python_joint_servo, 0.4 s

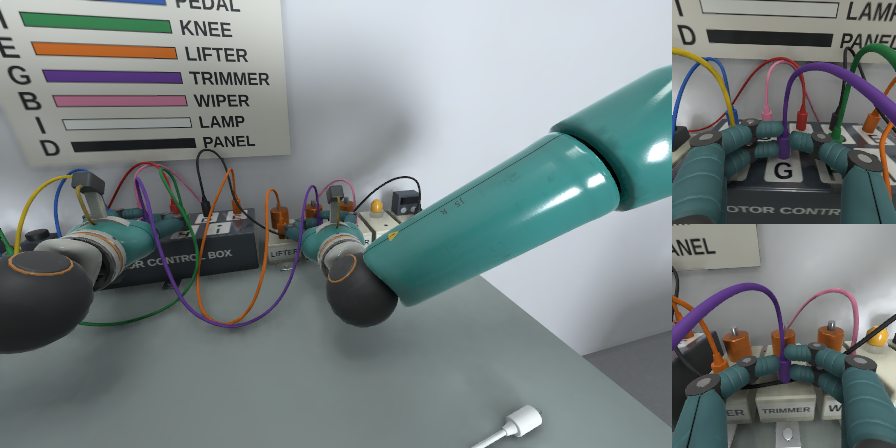R joints 80 27 -106 81 -20 -71 -142, 644 -34 863, 99 13 -11, 13 -99 0, 6, tips 0 -13 130, 12 8 131, -12 12 131. L joints 69 52 -93 101 -23 -77 -151, 618 230 893, 98 14 -13, 14 -99 -2, 6, tips 0 13 130, 12 -9 130, -12 -12 131. Torso joints 477. Base. Head -7 25. Camera 200 -11 1063, 90 -11 -42, -12 -99 0
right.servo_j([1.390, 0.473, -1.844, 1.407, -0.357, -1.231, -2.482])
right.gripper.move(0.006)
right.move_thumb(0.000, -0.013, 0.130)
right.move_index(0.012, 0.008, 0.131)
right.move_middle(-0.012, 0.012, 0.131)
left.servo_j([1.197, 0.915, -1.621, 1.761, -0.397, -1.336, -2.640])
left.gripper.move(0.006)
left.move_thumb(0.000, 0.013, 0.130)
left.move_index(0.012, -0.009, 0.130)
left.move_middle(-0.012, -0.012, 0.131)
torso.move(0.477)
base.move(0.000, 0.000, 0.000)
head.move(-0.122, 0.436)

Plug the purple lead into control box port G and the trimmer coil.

right.servo_j([1.385, 0.469, -1.844, 1.403, -0.357, -1.229, -2.480])
right.gripper.move(0.026)
right.move_thumb(0.000, -0.022, 0.130)
right.move_index(0.012, 0.019, 0.131)
right.move_middle(-0.012, 0.021, 0.130)
left.servo_j([1.193, 0.913, -1.622, 1.758, -0.397, -1.334, -2.639])
left.gripper.move(0.020)
left.move_thumb(0.000, 0.018, 0.130)
left.move_index(0.012, -0.017, 0.130)
left.move_middle(-0.012, -0.018, 0.130)
head.move(-0.120, 0.436)
